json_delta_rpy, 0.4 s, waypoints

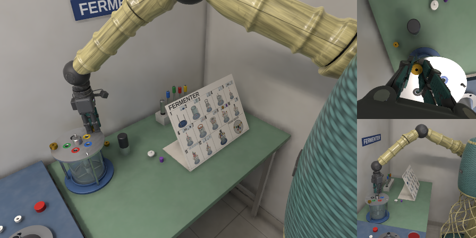R 917 -16 205, -1 0 -100, -72 69 1, 22. Base. Camera 208 408 784, 46 -66 -59, -83 -56 -2

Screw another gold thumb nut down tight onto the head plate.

{"arm": {"rotation": {"roll": 0.0, "pitch": 0.0, "yaw": 0.5}, "grip": 0.00}, "base": {"forward": 0.2, "left": 0.0, "turn_left": 0.0}}
